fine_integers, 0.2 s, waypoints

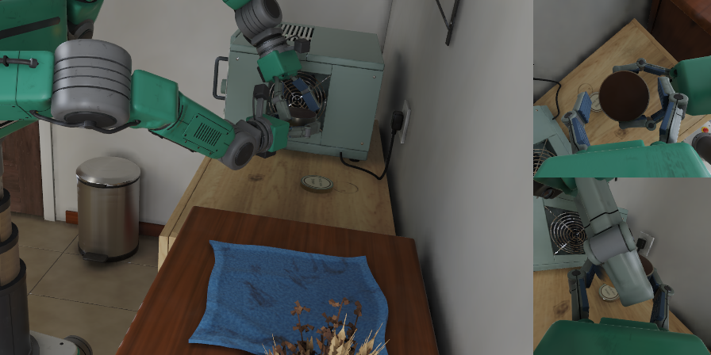R 574 280 188, 39 92 -1, 92 -39 1, 71. L 577 276 209, 56 -21 -80, -35 -94 0, 96. Camera 779 -889 592, -20 89 -41, 96 26 10
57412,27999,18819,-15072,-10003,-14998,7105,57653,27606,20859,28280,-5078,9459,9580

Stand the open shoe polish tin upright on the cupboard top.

57425,28005,18821,-15051,-9997,-15016,5452,57665,27570,20886,28283,-5084,9460,5578
